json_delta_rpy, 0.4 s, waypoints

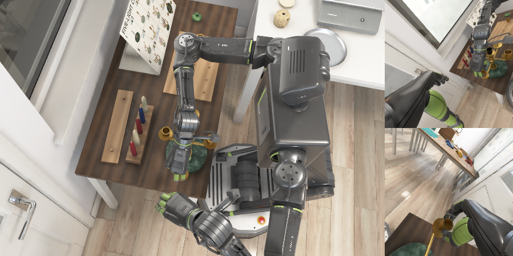R 362 135 171, 1 0 -100, 24 97 0, 22, tips 15 27 124, 25 64 125, 6 65 125, -10 43 55, -22 42 51. L 361 324 399, 0 0 -100, -76 64 0, 96, tips 15 12 123, 21 -106 124, 4 -106 125, -13 -107 122, -28 -104 102. Base. Camera 382 533 1448, -4 -41 -91, -100 -1 5

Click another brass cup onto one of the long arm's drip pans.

{"right": {"position": {"x": 0.6, "y": -0.5, "z": -6.0}, "rotation": {"roll": 0.0, "pitch": 0.1, "yaw": 0.1}, "grip": 0.08, "thumb": {"thumb_x": 1.3, "thumb_y": 17.6, "thumb_z": -5.0}, "index": {"index_x": -2.3, "index_y": -9.7, "index_z": -3.3}, "middle": {"middle_x": -0.3, "middle_y": -8.9, "middle_z": -3.3}, "ring": {"ring_x": -0.2, "ring_y": 0.3, "ring_z": -0.2}, "little": {"little_x": 0.5, "little_y": -0.5, "little_z": 0.3}}, "left": {"position": {"x": 0.2, "y": 0.0, "z": -0.1}}}
